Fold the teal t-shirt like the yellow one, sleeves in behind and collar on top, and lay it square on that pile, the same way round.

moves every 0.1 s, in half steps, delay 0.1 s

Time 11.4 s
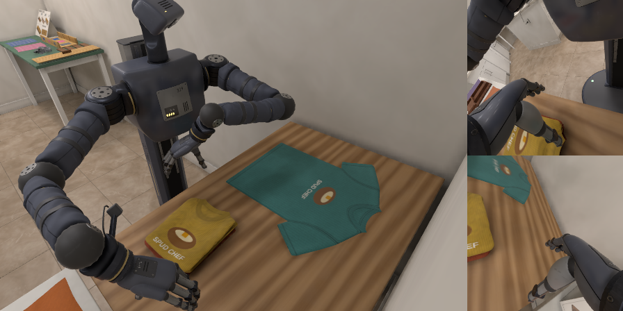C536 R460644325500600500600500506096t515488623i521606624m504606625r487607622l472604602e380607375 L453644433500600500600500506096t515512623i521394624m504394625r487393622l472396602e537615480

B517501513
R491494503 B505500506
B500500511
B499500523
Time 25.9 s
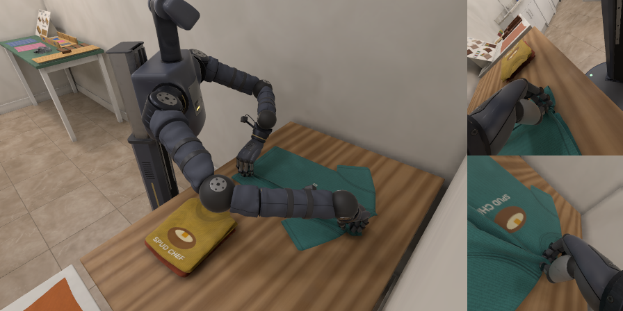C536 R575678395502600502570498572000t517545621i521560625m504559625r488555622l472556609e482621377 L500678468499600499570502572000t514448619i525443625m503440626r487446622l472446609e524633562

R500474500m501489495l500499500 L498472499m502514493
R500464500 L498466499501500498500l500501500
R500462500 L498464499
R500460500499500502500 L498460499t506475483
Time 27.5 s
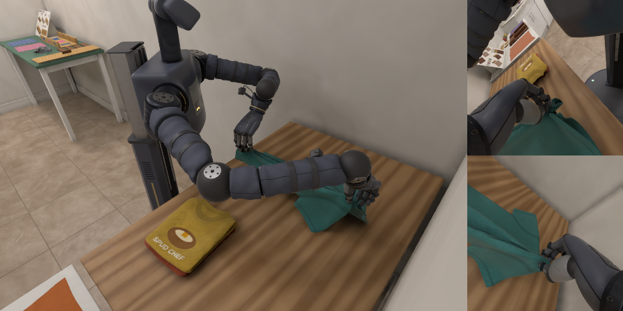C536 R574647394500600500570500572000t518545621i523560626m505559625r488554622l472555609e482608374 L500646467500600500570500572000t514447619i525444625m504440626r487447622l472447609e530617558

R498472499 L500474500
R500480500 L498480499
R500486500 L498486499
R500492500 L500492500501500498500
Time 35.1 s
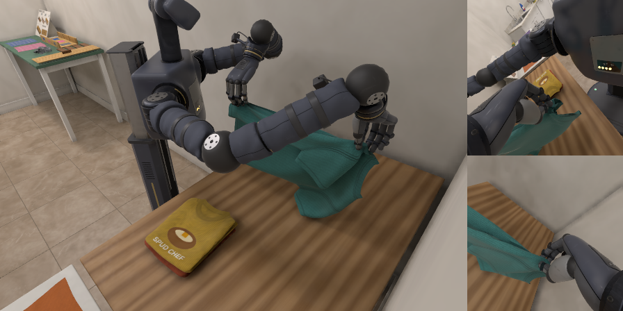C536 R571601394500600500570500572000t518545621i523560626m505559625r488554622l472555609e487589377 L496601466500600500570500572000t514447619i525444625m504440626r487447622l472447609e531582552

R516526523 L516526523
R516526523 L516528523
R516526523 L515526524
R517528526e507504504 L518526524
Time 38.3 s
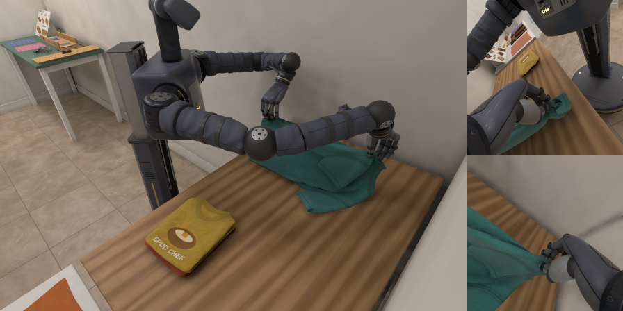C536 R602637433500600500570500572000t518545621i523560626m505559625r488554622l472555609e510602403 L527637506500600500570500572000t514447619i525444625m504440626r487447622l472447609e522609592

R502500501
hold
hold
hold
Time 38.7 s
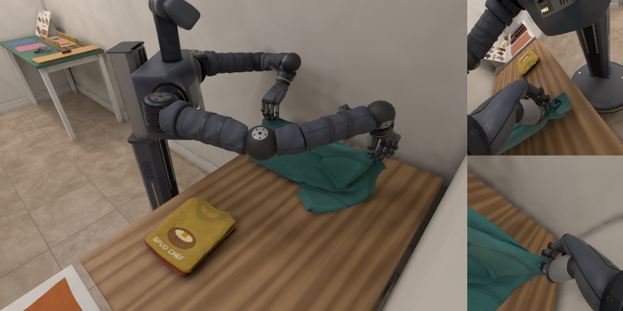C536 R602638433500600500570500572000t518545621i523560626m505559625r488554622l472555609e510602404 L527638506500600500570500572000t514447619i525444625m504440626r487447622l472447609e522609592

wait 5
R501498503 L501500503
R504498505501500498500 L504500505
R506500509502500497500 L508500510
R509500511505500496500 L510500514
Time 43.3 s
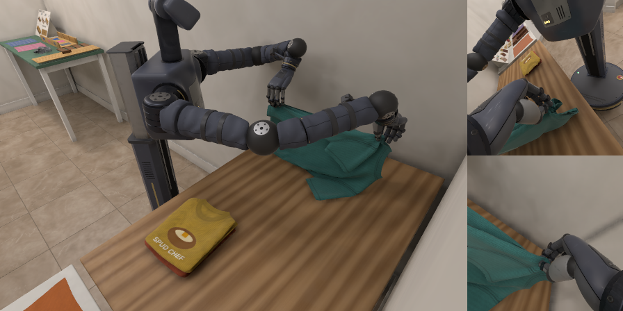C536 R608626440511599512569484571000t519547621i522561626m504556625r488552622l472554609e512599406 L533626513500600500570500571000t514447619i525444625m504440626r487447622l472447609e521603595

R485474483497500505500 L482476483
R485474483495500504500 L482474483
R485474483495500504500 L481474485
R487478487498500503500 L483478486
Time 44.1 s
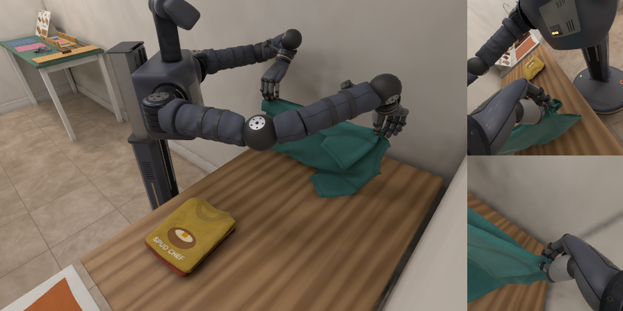C536 R602617433506600507569491571000t519547621i522561626m504556625r488552622l472554609e510594402 L526617507500600500570500572000t514447619i525444625m504440626r487447622l472447609e524598591

hold
hold
hold
hold
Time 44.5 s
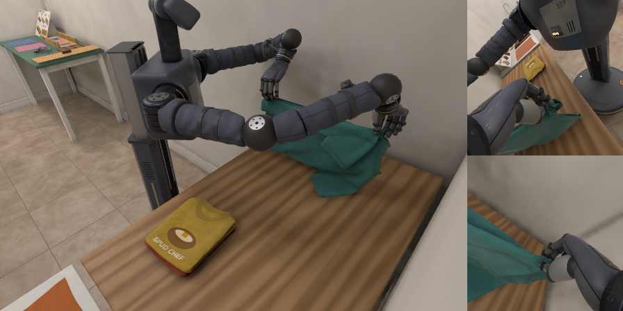C536 R602616433506600507569491571000t519547621i522561626m504556625r488552622l472554609e510594402 L526616507500600500570500572000t514447619i525444625m504440626r487447622l472447609e524598591

hold
hold
hold
hold
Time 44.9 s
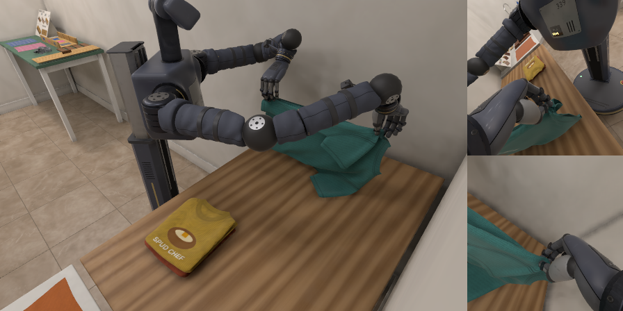C536 R602616433506600507569491571000t519547621i522561626m504556625r488552622l472554609e510594402 L526616507500600500570500571000t514447619i525444625m504440626r487447622l472447609e524598591

hold
hold
R503498502 L502500504501500498500
R506500506 L507500507
R513502513502500497500 L513502513504500498500
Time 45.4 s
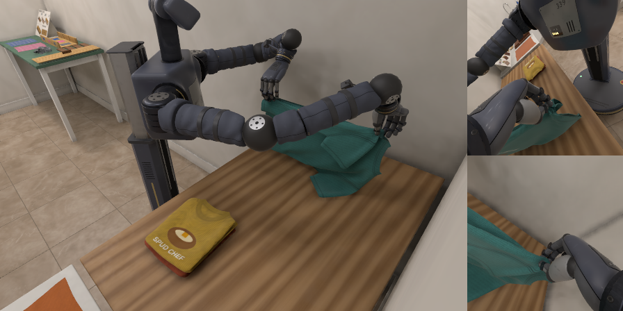C536 R602616433506600507569491571000t519547621i522561626m504556625r488552622l472554609e510593402 L526617507500600500570500571000t514447619i525444625m504440626r487447622l472447609e524598591

R518504519503500495500 L515504520504500498500
R520508523505500496500 L520506523504500498500
R520510523505500496500 L522508524503500495500
R522512524504502493500 L522512524504500493500
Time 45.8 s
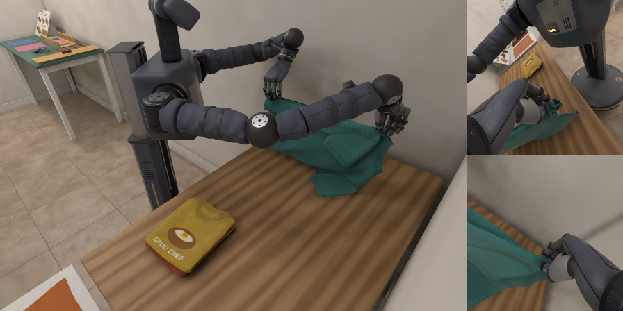C536 R606617437508599509569488571000t519547621i522561626m504556625r488552622l472554609e512594406 L530617511502600503570497571000t514447619i525444625m504440626r487447622l472447609e523598592

R520512523504502493500 L519512525505500496500
R519512522506500494500 L519512522505498496500
R520514521506500494500 L519514522505500496500
R518516519504500493500 L519514522505500496500
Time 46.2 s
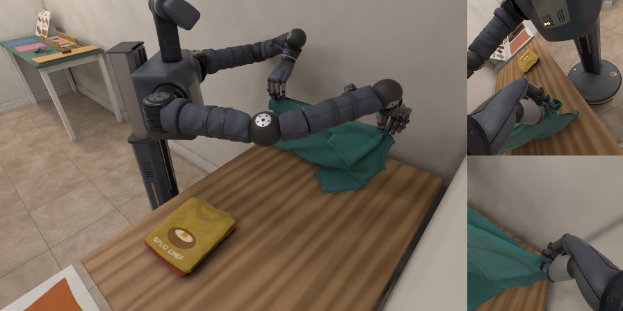C536 R610620442513598513569482570000t519547621i522561626m504556625r488552622l472554609e514596410 L535620516505600506569492572000t514447619i525444625m504440626r487447622l472447609e522599595

R518516519504500493500 L517514521503500495500
R515516520506500494500 L517516521503500495500e494494513
R515518520506500494500e506510513 L516518523505500496500e491496511
R515520520506500494500 L514518522505500496500
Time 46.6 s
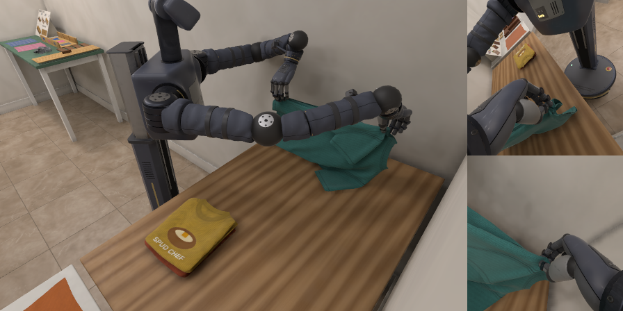C536 R615624447517597517568476569000t519547621i522561626m504556625r488552622l472554609e515599414 L539624521509599509569488571000t514447619i525444625m504440626r487447622l472447609e521599597

R515522520507500493500 L514522519
R512530515506502494500 L510528517502500497500
R511526512504500493500 L510528514502500497500
R508528510503500495500 L507528512504500498500
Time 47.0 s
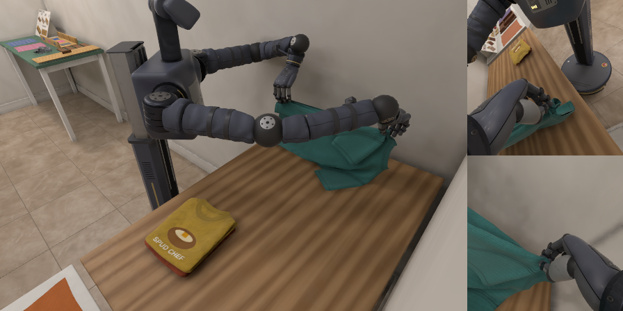C536 R618629451521595522567470568000t519547621i522561626m504556625r488552622l472554609e516602417 L542629526511599511569484571000t514447619i525444625m504440626r487447622l472447609e519600599

R504530508503500495500 L506530509
R504532505 L504530505501500498500
R503530502504500498500 L502528504
R501522503 L501522503501500498500
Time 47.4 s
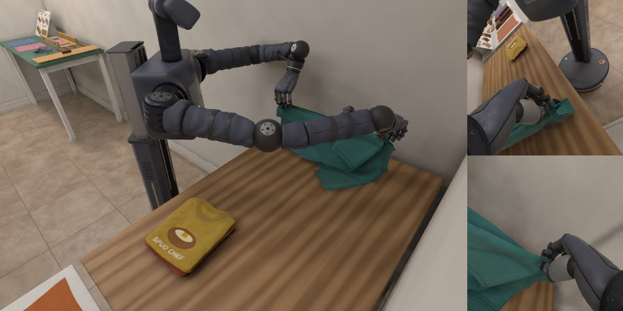C536 R619636453524594524566466567000t519547621i522561626m504556625r488552622l472554609e516606418 L544635528512598513569482570000t514447619i525444625m504440626r487447622l472447609e518603600

R500512500 L499514502
R501504498
hold
L500500500
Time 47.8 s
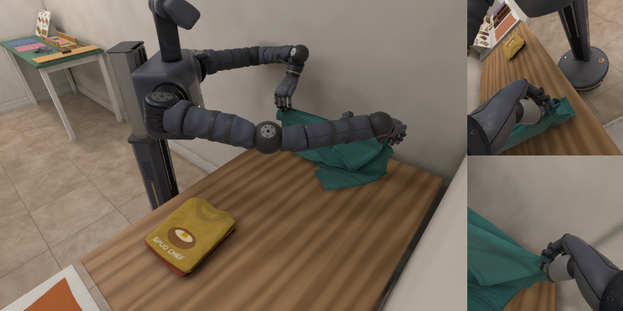C536 R620639454525594525565465567000t519547621i522561626m504556625r488552622l472554609e516608419 L544639528513598514569482570000t514447619i525444625m504440626r487447622l472447609e518605601

hold
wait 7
R497500498 L498500499
R495504497 L497504498
R494508494 L493508496
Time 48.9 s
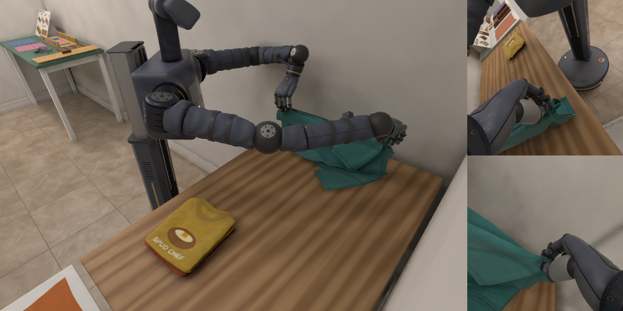C536 R620639454525594525565465567000t519547621i522561626m504556625r488552622l472554609e516608418 L544639528513598514569482570000t514447619i525444625m504440626r487447622l472447609e518605601

R493510493 L491512492
R489514491501500498500 L488516489
R487518487 L487518487
R486518486 L486518486497500501500
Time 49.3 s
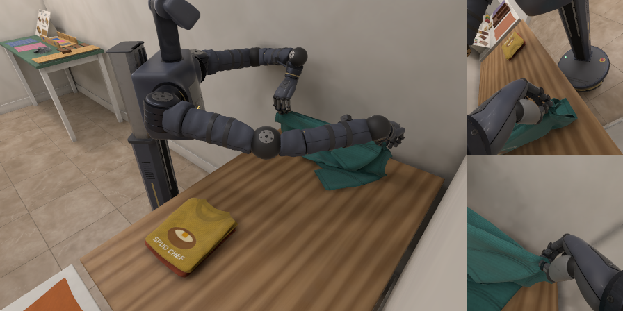C536 R618641452525593525565464567000t519547621i522561626m504556625r488552622l472554609e514611415 L542641526513598514569481570000t514447619i525444625m504440626r487447622l472447609e518606600

R486516486 L486518486
R485518487 L485518487
R486516486 L486518486
R486518486e487512477 L486518486
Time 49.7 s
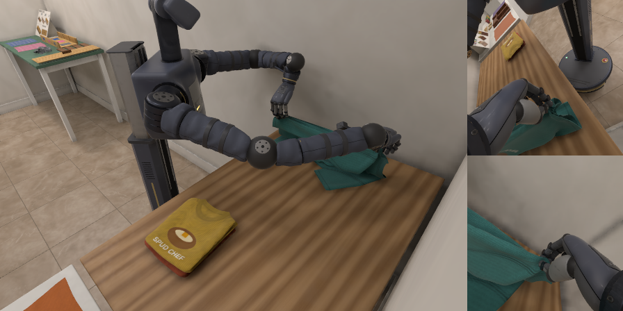C536 R615645449525593526565464567000t519547621i522561626m504556625r488552622l472554609e511615410 L539646523512598513569482571000t514447619i525444625m504440626r487447622l472447609e518609600

R486518486e487508477 L486518486e504502498
R486518486 L486518486
R486516486 L487516487
R486516486 L486516486
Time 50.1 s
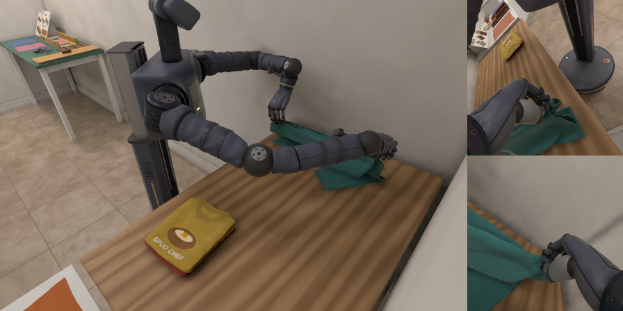C536 R612649446525593526565464567000t519547621i522561626m504556625r488552622l472554609e508618405 L536650520512598513569482571000t514447619i525444625m504440626r487447622l472447609e518610599

R487516484 L486516486
R486516486 L486518486
R486516486 L486516486
R486516486 L483514486
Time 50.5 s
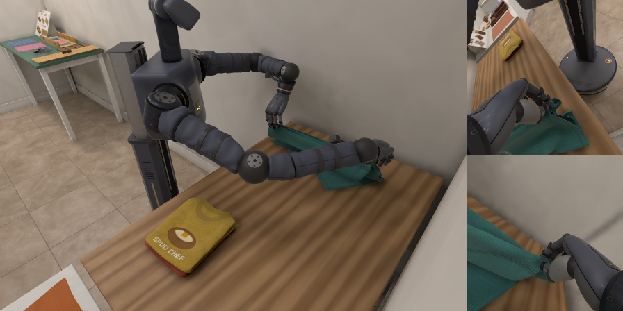C536 R609653443525593526565464567000t519547621i522561626m504556625r488552622l472554609e505621401 L533653517512598513569482571000t514447619i525444625m504440626r487447622l472447609e519612598

R486516486 L485514487
R487512487 L489514488
R491510489 L489512491
R493508493 L492508494
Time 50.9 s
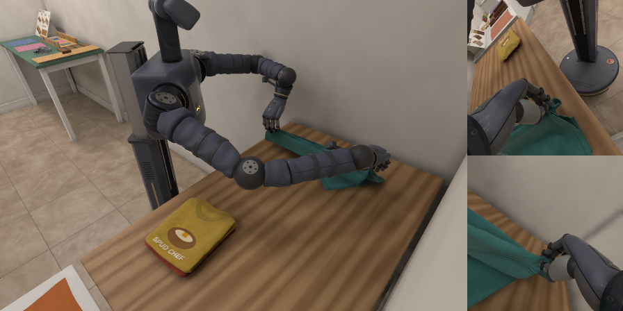C536 R606656440525593526565464567000t519547621i522561626m504556625r488552622l472554609e502623398 L530657514512598512569482571000t514447619i525444625m504440626r487447622l472447609e519614596

R496504495 L495504497
hold
R500500500
hold
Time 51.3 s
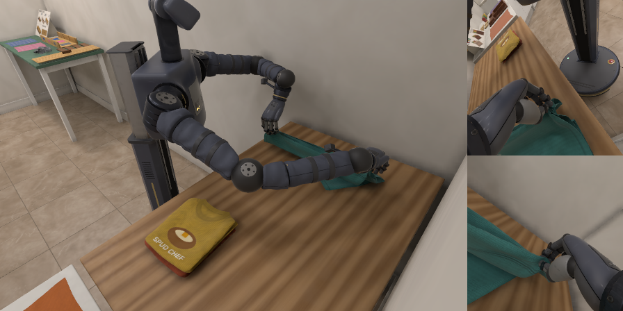C536 R605658439525593526565464567000t519547621i522561626m504556625r488552622l472554609e501624397 L529658513512598512569482571000t514447619i525444625m504440626r487447622l472447609e519614596

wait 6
R500502500 L498500499
R498504499 L498504499501500498500
R499510497501500498500 L498510496
R498514496 L498512496502500497500
R496518495 L496516495504500498500
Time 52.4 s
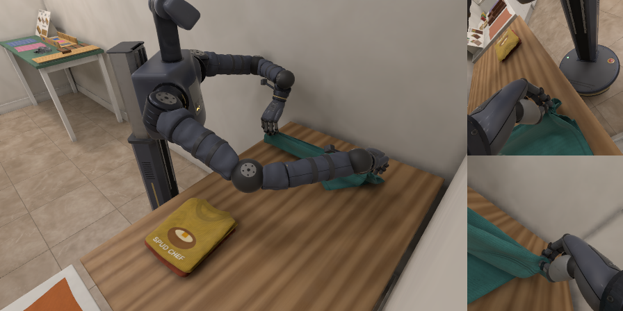C536 R605659438526593526565464567000t519547621i522561626m504556625r488552622l472554609e501625397 L529659512513598513569482570000t514447619i525444625m504440626r487447622l472447609e519615595

R494520494501500498500 L493518493505500496500
R493520493 L492518490503500495500
R491518492501500498500 L492518490503500495500
R489516491502500497500 L489516488505500496500
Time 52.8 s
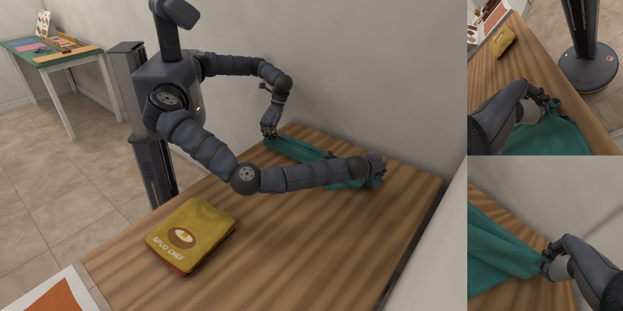C536 R604663437526593527565463566000t519547621i522561626m504556625r488552622l472554609e499627397 L528663511516597516568478570000t514447619i525444625m504440626r487447622l472447609e520616593

R489514488 L487514487506500494500
R487514484503500499500 L485514487506500494500
R485512483504500498500 L484512484506500494500
R484512484 L484512484506500494500
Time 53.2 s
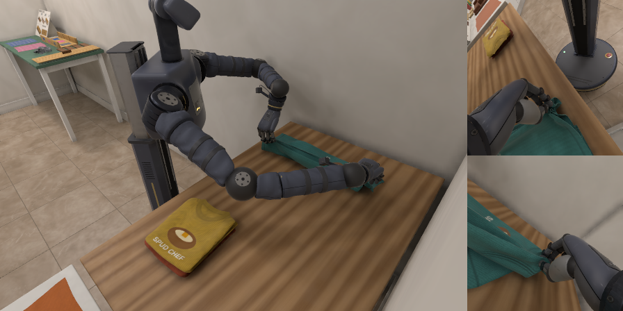C536 R601666435528592528564461566000t519547621i522561626m504556625r488552622l472554609e496630395 L526666508520596520567472569000t514447619i525444625m504440626r487447622l472447609e522617590

R484512484502500497500 L484512484504500493500
R486514486i497473488 L483514486503500495500
R487514487501500498500 L485514487505500496500
R487512487504500498500 L487514487505500496500
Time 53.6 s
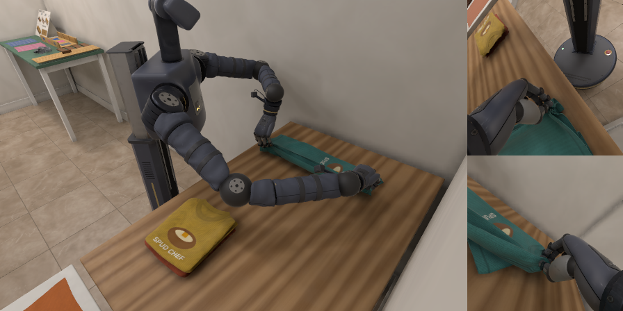C536 R598669431530591530563458565000t519547621i522561626m504556625r488552622l472554609e492633392 L522669505524594523566467568000t514447619i525444625m504440626r487447622l472447609e523618586

R486514486 L487514487503500495500
R487516487501500498500 L486516486503500495500
R488516489501500498500e487506491 L486516488505500496500e508500481
R489514491501500498500e488504492 L489514491
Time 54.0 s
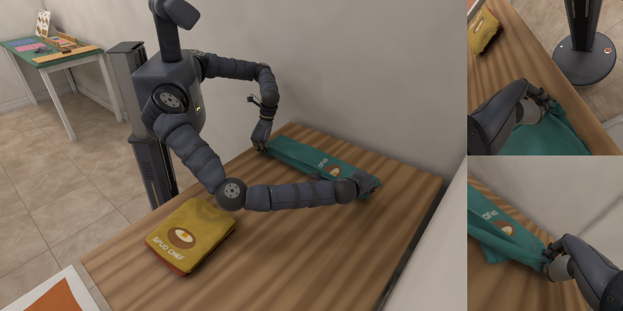C536 R595672429531590531563456564000t519547621i522561626m504556625r488552622l472554609e489636391 L520672502527593527564462567000t514447619i525444625m504440626r487447622l472447609e524620582

R492512490501500498500e492504494 L491510492502500497500
R494506494 L494506494
R497504498 L495504497
hold
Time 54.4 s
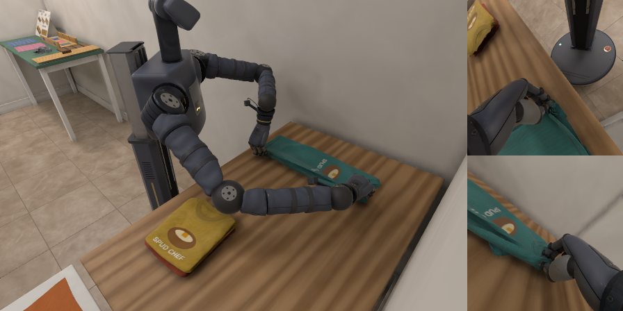C536 R593675427532589532562455564000t519547621i522561626m504556625r488552622l472554609e487636389 L518675500529591529564459566000t514447619i525444625m504440626r487447622l472447609e525620579

hold
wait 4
Rt502529483i498474489 Lt506476484i494520490
Rt500517492i498482493m500495497r500504500l500503500 Lt504488493i495513494m501509496r500498500l500496500
Rt498497500i500494497m500502499r500508500l500507500 Lt502509502i496502498m500502498r500493500l501493500
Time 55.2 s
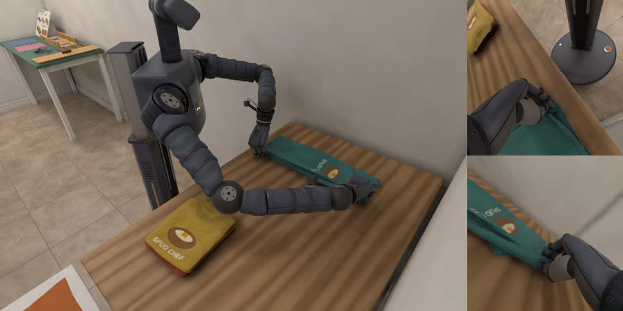C536 R593675427532589532562455564000t518547621i521561626m504556625r488552622l472554609e487637389 L518675500529591529564460566000t514447619i525444625m504440626r487447622l472447609e525620578

Rt498485503i501500499m500506500r500511500l500507500 Lt501521505i497494500m500498499r500491500l500492500
Rt497482504i500501499m500506501l500507500 Lt502523506i498493501m500497499r501491500l500492500
Rt497484503m500505501l500505500 Lt502519504i499493501r500495500
Rt499493501m500501500 Lt500506501r500498500
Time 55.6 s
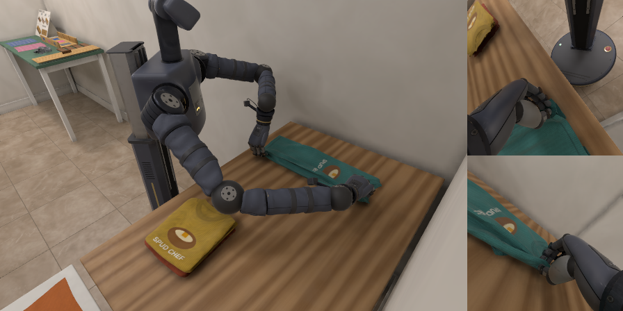C536 R593675427532589532562455564010t516536623i521561625m504561625r488562622l472561609e487637389 L518675500528591529564460566009t515464623i521440625m504439625r487439622l472438609e525620579

Rt500499500
R498500499t500497500i500506500m500505500r500505500l500507500 Lt500503500i500495500m500495500r500495500l500494500
R497498498t500490500i500512500m500512500r500510500l500511500 L498498499t500510500i500489500m500488500r500489500l500488500
R497498498r500510500l500511500 L498498496r500489500
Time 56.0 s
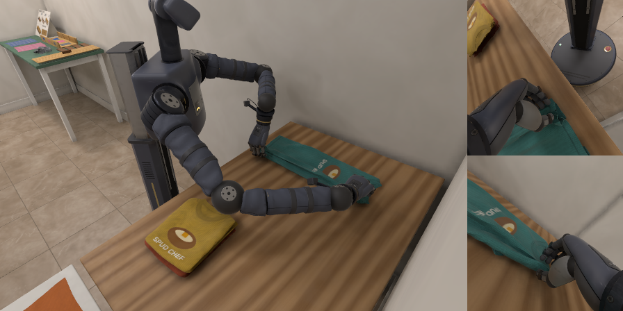C536 R593675427532589532562455564020t515529624i521563625m504563625r488564622l472566609e487637389 L518675500529591529564460566019t515471625i521436625m504436625r487436622l472434609e525620579

R497498498t500493500r500507500 L496498495i500493500
R496498495 L496498495
R496498495502500501500 L497498498
R496498495 L497498498503500499500
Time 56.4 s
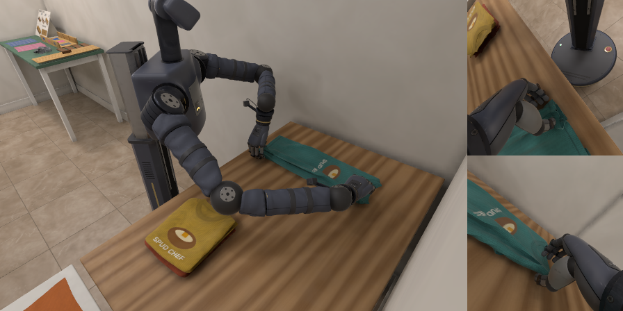C536 R592675426532589532562455564040t515519624i521574625m504575625r488574622l472576609e486636388 L517675499529591529564460566039t515480625i521426625m504425625r487425622l472424609e526620578

R495498497 L495498497
R495498497 L496498495500500500500
R496498495 L495498497
R496498495 L495498497
